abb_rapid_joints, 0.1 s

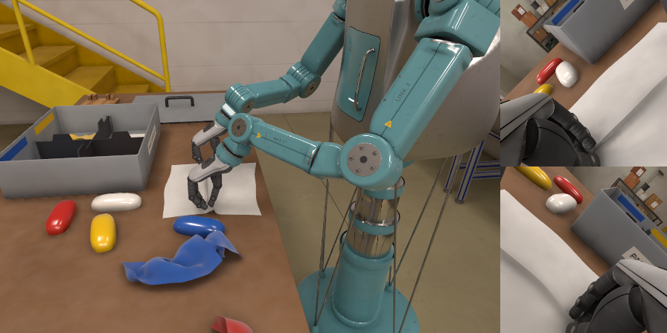R joints 28 13 -45 86 1 -68 46, 500 -93 15, -1 0 -100, 100 1 -1, 3, tips 15 34 124, 21 53 126, 4 52 125. L joints 30 17 -51 88 3 -69 52, 495 102 15, -1 0 -100, -100 -1 1, 1, tips 15 -38 124, 21 -57 125, 4 -52 125. Torso joints 397. Base. Camera 446 830 510, -7 -88 -48, -100 8 0
T_ROB_R: MoveAbsJ [27.9,13.4,-45.3,86.5,1.0,-67.8,46.0], vmax, fine, tool0;
T_ROB_R: g_MoveTo 3.4;
T_ROB_R: Set_thumb [15.1,34.2,124.3];
T_ROB_R: Set_index [21.3,53.1,125.7];
T_ROB_R: Set_middle [4.3,51.9,125.4];
T_ROB_L: MoveAbsJ [30.3,17.3,-50.6,88.0,3.2,-69.1,52.1], vmax, fine, tool0;
T_ROB_L: g_MoveTo 1.4;
T_ROB_L: Set_thumb [14.9,-38.0,124.5];
T_ROB_L: Set_index [20.8,-56.8,125.2];
T_ROB_L: Set_middle [4.0,-52.1,125.3];
Set_torso [397.5];
Set_base [0.0,0.0,0.0];

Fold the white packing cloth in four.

T_ROB_R: MoveAbsJ [27.9,13.3,-45.4,85.9,1.1,-67.8,45.9], vmax, fine, tool0;
T_ROB_R: g_MoveTo 0.3;
T_ROB_R: Set_thumb [15.0,39.1,124.3];
T_ROB_R: Set_index [21.3,47.2,124.7];
T_ROB_R: Set_middle [4.3,46.9,125.4];
T_ROB_L: MoveAbsJ [30.3,17.3,-50.7,87.7,3.2,-68.9,52.1], vmax, fine, tool0;
T_ROB_L: g_MoveTo 0.0;
T_ROB_L: Set_thumb [14.9,-43.0,124.5];
T_ROB_L: Set_index [20.9,-53.4,125.2];
T_ROB_L: Set_middle [3.9,-47.1,125.3];
Set_base [0.1,-0.3,0.0];
